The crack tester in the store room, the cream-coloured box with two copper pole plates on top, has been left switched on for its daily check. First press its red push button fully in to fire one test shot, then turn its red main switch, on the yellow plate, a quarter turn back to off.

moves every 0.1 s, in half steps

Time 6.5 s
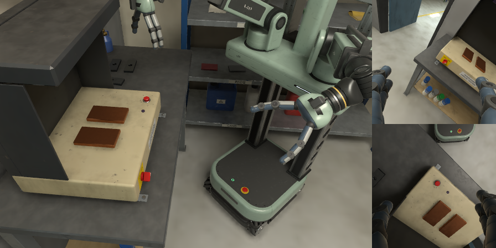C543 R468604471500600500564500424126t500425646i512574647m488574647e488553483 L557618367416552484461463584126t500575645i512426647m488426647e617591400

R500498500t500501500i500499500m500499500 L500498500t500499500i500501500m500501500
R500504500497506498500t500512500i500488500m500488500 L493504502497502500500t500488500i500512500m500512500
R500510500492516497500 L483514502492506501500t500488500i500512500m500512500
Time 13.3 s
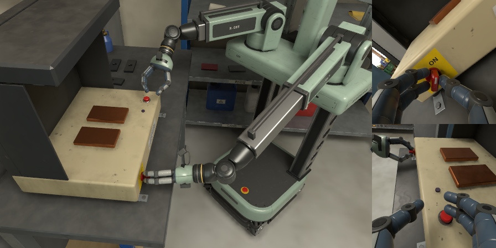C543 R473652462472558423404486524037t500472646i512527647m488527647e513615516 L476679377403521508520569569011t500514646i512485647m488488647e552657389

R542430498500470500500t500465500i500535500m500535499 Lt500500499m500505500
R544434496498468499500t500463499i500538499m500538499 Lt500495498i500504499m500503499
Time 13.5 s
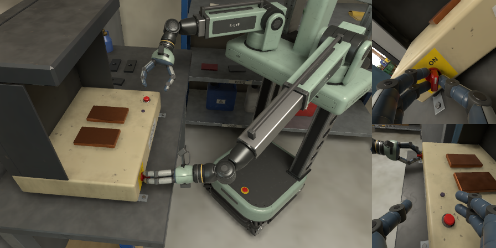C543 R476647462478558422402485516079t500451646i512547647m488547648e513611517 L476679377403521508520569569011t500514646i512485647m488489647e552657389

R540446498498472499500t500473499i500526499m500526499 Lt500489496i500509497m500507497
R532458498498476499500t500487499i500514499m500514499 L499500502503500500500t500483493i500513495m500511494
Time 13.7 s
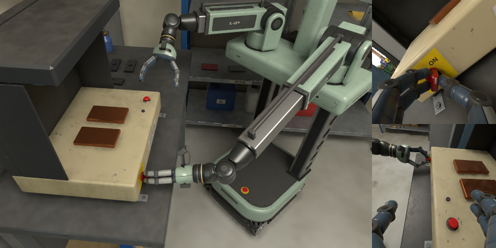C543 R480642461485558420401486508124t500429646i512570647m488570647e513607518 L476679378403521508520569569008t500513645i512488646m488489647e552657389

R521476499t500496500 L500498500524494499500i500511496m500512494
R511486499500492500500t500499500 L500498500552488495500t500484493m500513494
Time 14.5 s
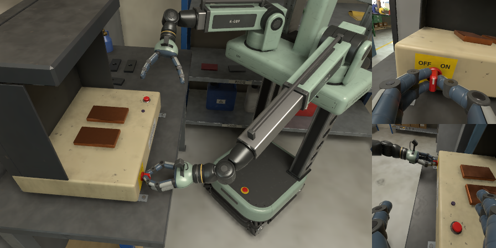C543 R482639461491558419401486501126t500424645i512574647m488574647e512605518 L476679377403521508504480598005t500511645i512488646m488488647e552657388

L500500503623474490500t500487494i500511495m500516493
L500500503599478491500
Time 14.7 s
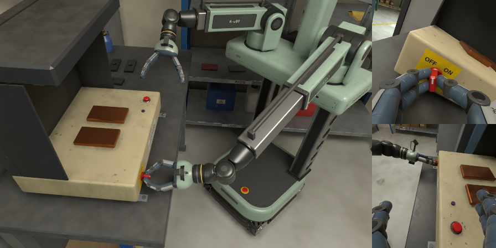C543 R482639461491558419401486501126t500424645i512574647m488574647e512605518 L475679377403521508496446584005t500510644i512488646m488487647e552657388

L500500503563486494500
L500500503534492496500
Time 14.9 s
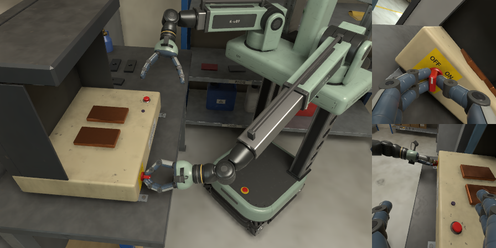C543 R482639461491558419401486501126t500424645i512574647m488574647e512605518 L475679377402521508491429570005t500510644i512488646m488487647e552657388

hold
hold
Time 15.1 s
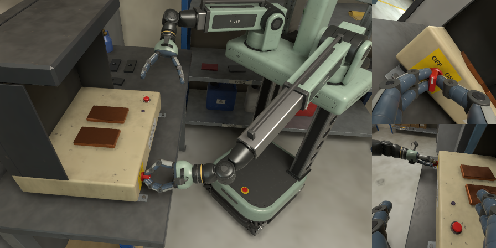C543 R482639461491558419401486501126t500424645i512574647m488574647e512605518 L475679377403521508489425566005t500510644i512488646m488487647e552657388

hold
Lt500489495i500512495m500518492
L503500502t500494498i500506498m500509497
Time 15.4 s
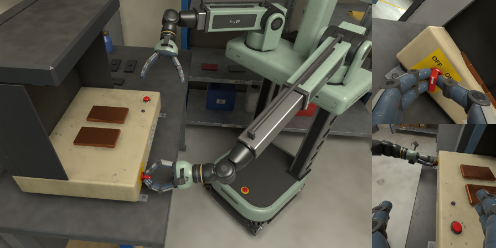C543 R482639461491558419401486501126t500424645i512574647m488574647e512605518 L475679377403521508489425566005t500510644i512488646m488487647e552657389

L506498502t500499500i500499500m500500501
L516496502t500502500i500498500m500498500
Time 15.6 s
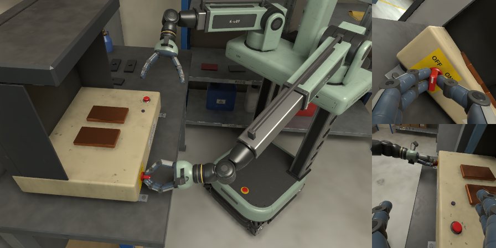C543 R482639461491558419401486501126t500424645i512574647m488574647e512605518 L476679377403521508489425566008t500511645i512487647m488485649e552657389

L527492501t500504499i500496499m500496499
L548482497501500496500t500511500i500490499m500490498
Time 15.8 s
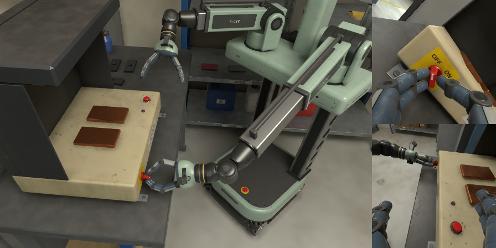C543 R482639461491558419401486502126t500424645i512574647m488574647e512605518 L478678377403521508489425565013t500513644i512484646m488482648e554657389

L568468495500500487500t500511501i500489500m500491498
L582458493497500478500t500511501i500489500m500491499
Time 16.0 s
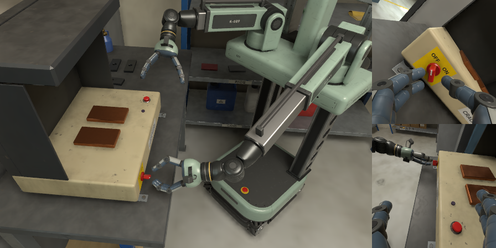C543 R482639461491558419401486501126t500424645i512574647m488574647e512605518 L483676377403524508486426565028t500521645i512477646m488476646e558654389

L587450493496500469500t500519501i500483501m500484500
L580448492496500466500t500528500i500474500m500475500
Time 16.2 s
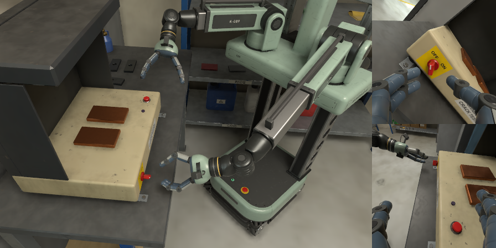C543 R482639461491558419401486501126t500424645i512574647m488574647e512605518 L491672376406533508480428566048t500532646i512467647m488467647e563647389

L566454494498500470500t500535500i500466500m500467500
L545468495499500479500t500537499i500468500m500463499
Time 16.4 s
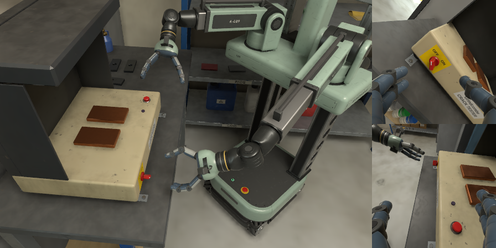C543 R482639461491558419401486501126t500424645i512574647m488574647e512605518 L496669376409540507474430567092t500555646i512445648m488446648e567640390

L524482499500500487500t500523500m500474499
Lt500511500i500487499
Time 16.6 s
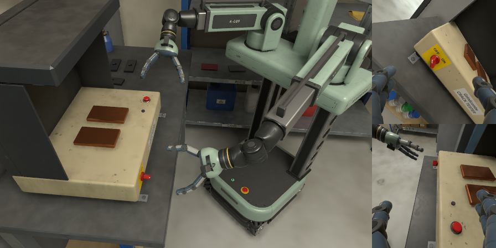C543 R482639461491558419401486501126t500424645i512574647m488574647e512605518 L498668376410544507472431567125t500571646i512432647m488428647e569636390

Lt500506500i500493499
Lt500504499
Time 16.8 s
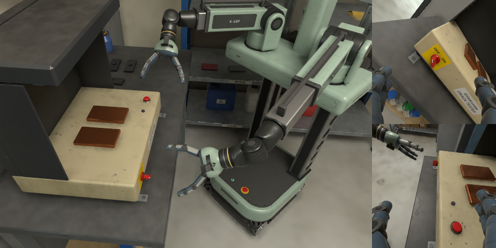C543 R482639461491558419401486501126t500424645i512574647m488574647e512605518 L498668376410544507471431567126t500575646i512427646m488426646e569635390

L500498500t500502499
hold
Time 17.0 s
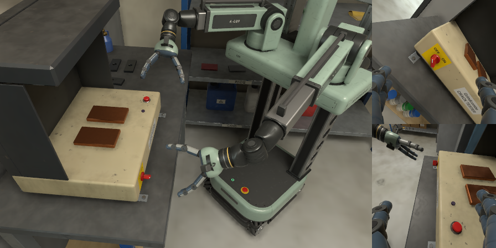C543 R482639461491558419401486501126t500424645i512574647m488574647e512605518 L498668376411544507471431567126t500575645i512426646m488426646e569635390

hold
hold
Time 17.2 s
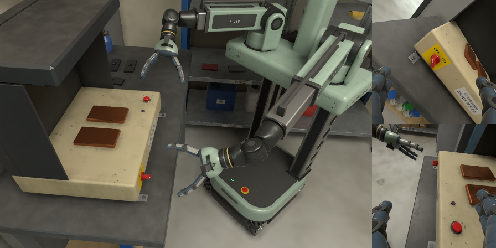C543 R482639461491558419401486501126t500424645i512574647m488574647e512605518 L498668376411544507472431567126t500575645i512426646m488426646e569635390

hold
hold
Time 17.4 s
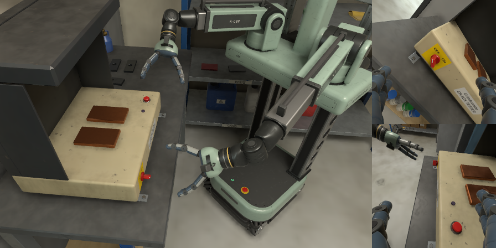C543 R482639461491558419401486501126t500424645i512574647m488574647e512605518 L498668376410544507472431567126t500575645i512426646m488426646e569635390

hold
hold
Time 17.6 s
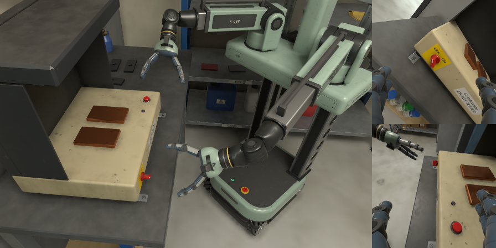C543 R482639461491558419401486501126t500424645i512574647m488574647e512605518 L498668376410544507472431567126t500575645i512426646m488426646e569635390

hold
hold
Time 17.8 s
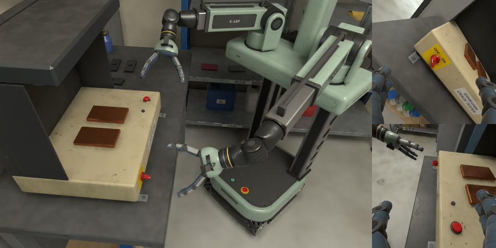C543 R482639461491558419401486501126t500424645i512574647m488574647e512605518 L498668376410544507472431567126t500575645i512426646m488426646e569635390

done
